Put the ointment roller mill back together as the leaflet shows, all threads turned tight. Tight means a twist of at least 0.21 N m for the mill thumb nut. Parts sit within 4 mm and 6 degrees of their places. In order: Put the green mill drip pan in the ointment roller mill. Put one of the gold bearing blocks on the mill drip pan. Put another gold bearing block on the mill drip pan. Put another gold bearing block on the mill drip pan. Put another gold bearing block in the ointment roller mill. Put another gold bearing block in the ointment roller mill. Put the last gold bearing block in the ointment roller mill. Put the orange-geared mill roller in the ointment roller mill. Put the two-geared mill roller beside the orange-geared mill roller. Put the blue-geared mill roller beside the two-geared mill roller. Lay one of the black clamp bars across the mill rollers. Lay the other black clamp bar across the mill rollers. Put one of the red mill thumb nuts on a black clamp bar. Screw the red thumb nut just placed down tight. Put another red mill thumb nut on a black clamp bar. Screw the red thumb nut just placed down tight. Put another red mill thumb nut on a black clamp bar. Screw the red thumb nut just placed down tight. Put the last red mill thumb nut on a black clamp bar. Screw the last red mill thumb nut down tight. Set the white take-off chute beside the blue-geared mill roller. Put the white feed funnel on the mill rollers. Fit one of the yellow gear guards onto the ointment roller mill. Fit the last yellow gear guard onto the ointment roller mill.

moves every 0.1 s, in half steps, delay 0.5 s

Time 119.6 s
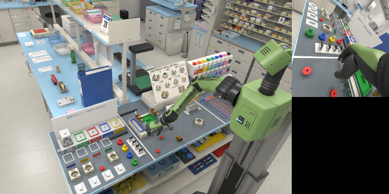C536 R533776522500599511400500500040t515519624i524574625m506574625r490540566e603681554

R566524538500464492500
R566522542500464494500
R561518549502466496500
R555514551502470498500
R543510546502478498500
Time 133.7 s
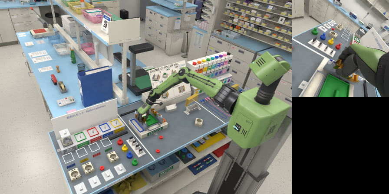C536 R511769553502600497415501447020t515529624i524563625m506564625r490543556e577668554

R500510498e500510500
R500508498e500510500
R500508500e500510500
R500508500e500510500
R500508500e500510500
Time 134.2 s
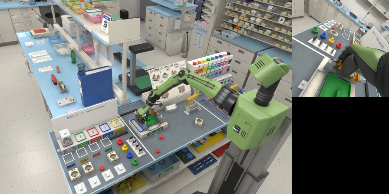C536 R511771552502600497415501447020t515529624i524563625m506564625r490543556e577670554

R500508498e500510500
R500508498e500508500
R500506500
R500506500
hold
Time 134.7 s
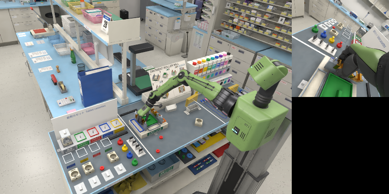C536 R511774552502600497415501447020t515529624i524563625m506564625r490543556e577673554

R500504500
hold
R502502498
hold
hold
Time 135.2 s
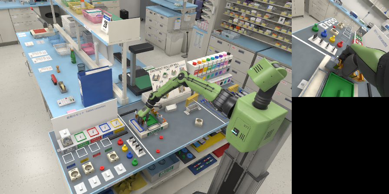C536 R511776552502600497415501447020t515529624i524563625m506564625r490543556e577675554

R500500500t503518494i499491497
Rt501509498i499496499m500496498
Rt500499500i500501500m500501500
Rt500498500i500502500m500502500
Rt500497500i500503500m500503500
Rt500497500i500504500m500504500
Rt500496500i500505500m500504500r500499503
Rm500503500r500498506
Rm500502500r500497507
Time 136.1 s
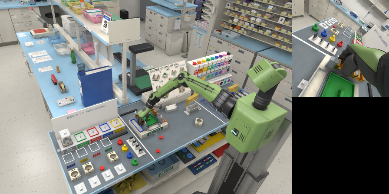C536 R511776552502600498415501447022t514528624i524565626m506565625r490543556e577676554

Rr500499506
Rt501500500r500500504
Rr500500503
hold
Ri499500500r500500501
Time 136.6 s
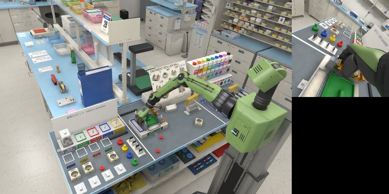C536 R511776552502600498415501447032t514523624i524570626m506570625r490541560e577676554

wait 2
R500496500
R500482500e500484500
R500466498e500466500
R502450498e498454500
R504442498e496450498
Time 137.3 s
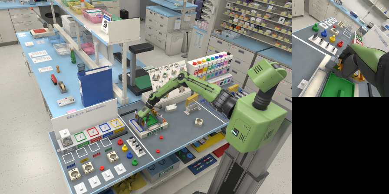C536 R511776552502600498415501447033t515523624i523571626m506571625r490540566e577676554

R504446500e498452498
R504452500e500456500
R504452498e500456500
R502456498e502458500
R502470498e506466502
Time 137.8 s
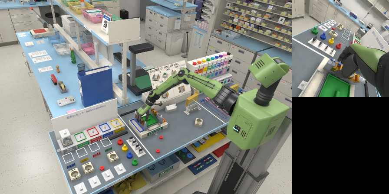C536 R511767552503600497415501447033t515523624i523571626m506571625r490540566e576667554

Re504486502
hold
R498500500
hold
R500498500
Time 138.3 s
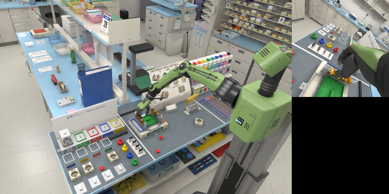C536 R511756552502600498415501447033t515523624i523571626m506571625r490540566e577655554

R498498496500502502500t500496500i500504500m500504500
R485500481502508506500
R470502464503514510500
R455500444501522516500
R446494431499528518500
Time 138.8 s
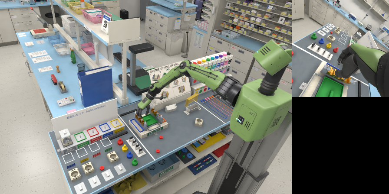C536 R511756552502600497415501447033t515523624i523571626m506571625r490540566e577655554

R448486425499530518500
R454476422499530518500
R460468422499530518500
R464462424497530518500
R470456428497528518500
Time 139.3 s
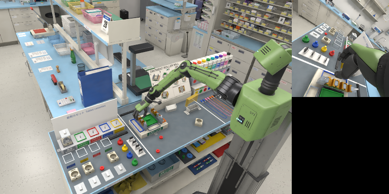C536 R503756544494600498409493459041t515519624i523575626m506575625r490540566e577656554

R476448431497528518500
R483442437495530518500
R487440441495530518500
R491436444495532516500
R493436448495530514500
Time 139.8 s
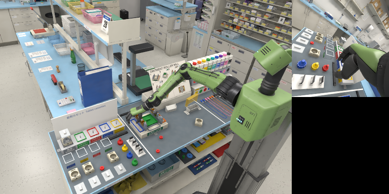C536 R492748523477597501404478485041t515519624i523575626m506575625r490540566e577660553

R493444454497526510500
R494456466496520506500
R497476482
hold
hold
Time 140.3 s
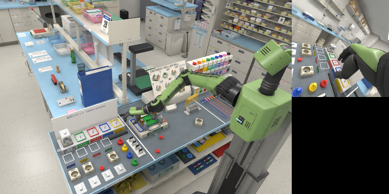C536 R488732507463593505408463513041t515519624i523575626m506575625r490540566e579670551

hold
hold
B501500500
B504500500
B510500501
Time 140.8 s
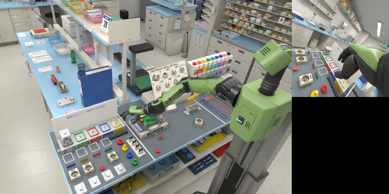C536 R487724502460592508412460524041t515519624i523575626m506575625r490540566e579681546

R498500498 B517500502
B524500501
B530500500
B536500500
B542499502
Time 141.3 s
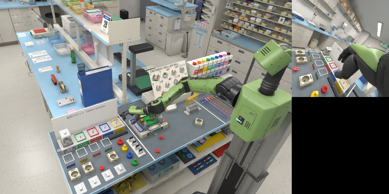C536 R486724501460591507412460523041t515519624i523575626m506575625r490540566e578681546

B547499503
B552499506
B556500508
B561500510
B564500510
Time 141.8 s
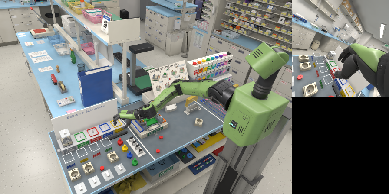C536 R470724487460591506411460521041t515519624i523575626m506575625r490540566e560681534

B567500511
B570500512
B572500513
B573500514
B574500515
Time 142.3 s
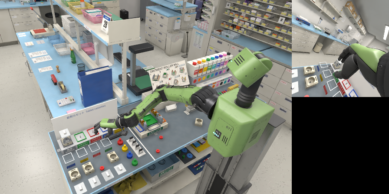C536 R442724464460591505410460518041t515519624i523575626m506575625r490540566e532681514

B575500515
B574500515
B573501516
B572501515
B570501513
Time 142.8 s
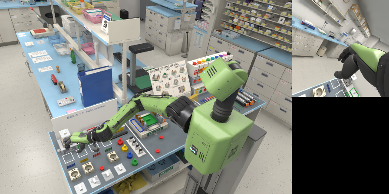C536 R413724437460591503410460514041t515519624i523575626m506575625r490540566e504681494

B568500511
B563500512
B560501512
B556501512
B552500509
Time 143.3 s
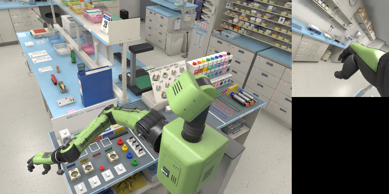C536 R378724400460592501409460509041t515519624i523575626m506575625r490540566e462681459

B546500507
B541500509
B536500508
B530500506
B523500505
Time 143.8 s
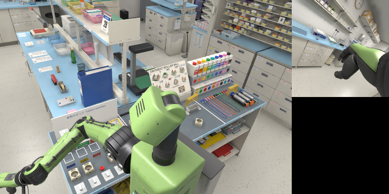C536 R353725373460592500409460506041t515519624i523575626m506575625r490540566e435681435

B517500504
B510500502
hold
B503500496
B507500491
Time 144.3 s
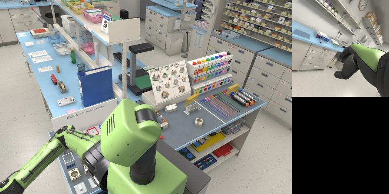C536 R340725356460592499408460503041t515519624i523575626m506575625r490540566e420681420

B512500485
B517500481
B523500475
R498500500 B528499469
R500500502500502500500 B532499464
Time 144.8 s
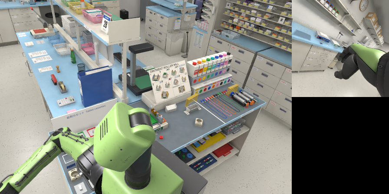C536 R338724355460591499409460504041t515519624i523575626m506575625r490540566e418681418

B536499460
B540499457
B545498450
B549498446
B553497442
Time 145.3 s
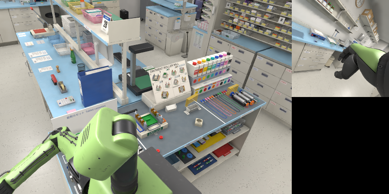C536 R331724362460591502409460512041t515519624i523575626m506575625r490540566e417681418

B555497439
B559496435
R500500502 B562496432
B566495429
B567495427
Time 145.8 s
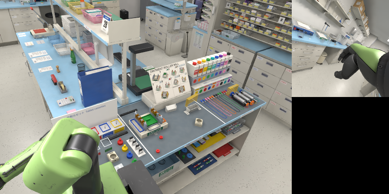C536 R319724379461591509413460528041t515519624i523575626m506575625r490540566e414681419

B570495425
B571495424
B574494420
R499502503 B574494419
B575494419
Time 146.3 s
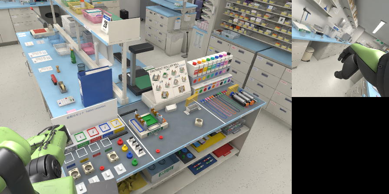C536 R308724410465591520424460552041t515519624i523575626m506575625r490540566e409680422

B576494418
R501500502 B576493417
B576493417
B576494419
B575494421
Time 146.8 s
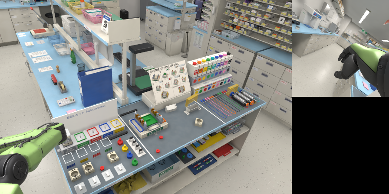C536 R305724444473591530443460572041t515519624i523575626m506575625r490540566e405680426

B574494420
B573494420
B571494423
B570494425
B567495428
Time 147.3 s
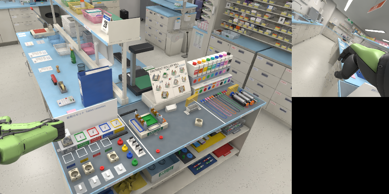C536 R313724480483591537468460586041t515519624i523575626m506575625r490540566e403680431

R500500500 B565495432
B562495435
B558496439
B554496444
R502498500500500500500 B551497447
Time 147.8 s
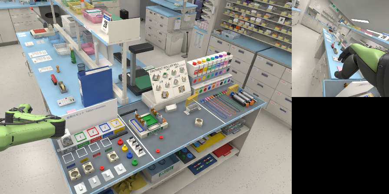C536 R328724506493591540492460591041t515519624i523575626m506575625r490540566e402680435

B548497452
B544497456
B540498461
R500498498 B536498467
B531499473
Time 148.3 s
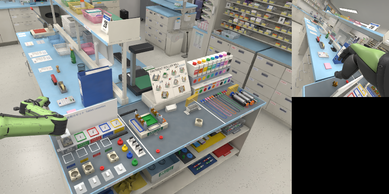C536 R350724528504592540516460590041t515519624i523575626m506575625r490540566e403681440

B526499477
B521499483
R498498498 B516499486
B512500491
B507500494
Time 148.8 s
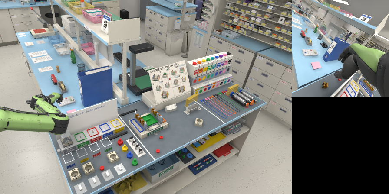C536 R366725539511592539530460586041t515519624i523575626m506575625r490540566e404681443

B503500498
B506500498
B515500499
B526500501
B536500505
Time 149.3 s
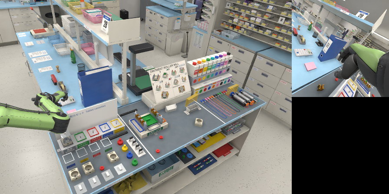C536 R370724543512592538535460585041t515519624i523575626m506575625r490540566e403681445

B545500507
B552501508
B558501509
B563501508
B567501506
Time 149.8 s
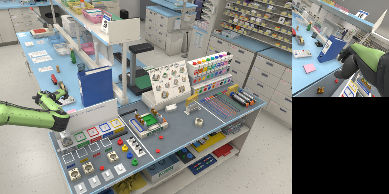C536 R369724548513591539536460584041t515519624i523575626m506575625r490540566e401681450

B569502506
B570502506
B569502504
B566501502
B563501501
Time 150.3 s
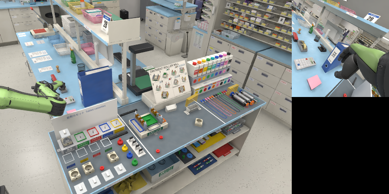C536 R353724580512591538535460585041t515519624i523575626m506575625r490540566e386681484

B558501501
B551501501
B543501500
B535501500
B526501499
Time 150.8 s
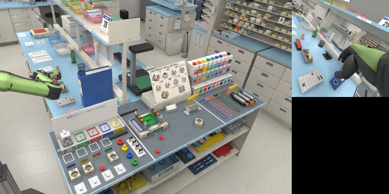C536 R335724615512592538533460585041t515519624i523575626m506575625r490540566e370682518

B516501499
hold
hold
hold
hold
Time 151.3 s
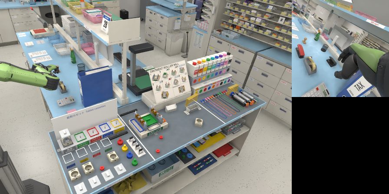C536 R324725635512592538532460586041t515519624i523575626m506575625r490540566e360682538

hold
R500502500 B500500500
R509506478495502493500
R521512452490504487500
R532520428485506480500
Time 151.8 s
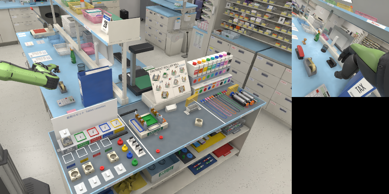C536 R325724635511591539533460585041t515519624i523575626m506575625r490540566e359681539

R538526415480508475500
R537528409480508473500
R535528408478508473500
R532528406478506475500
R532526402478506475500
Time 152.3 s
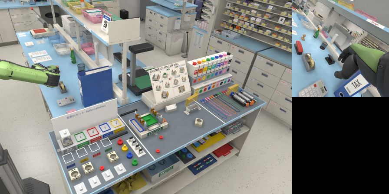C536 R328726629518592534532462587041t515519624i523575626m506575625r490540566e362677539

R534526402478506477500
R534526402477508479500
R534526404477508481500
R536526404477506483500
R538526405475506483500
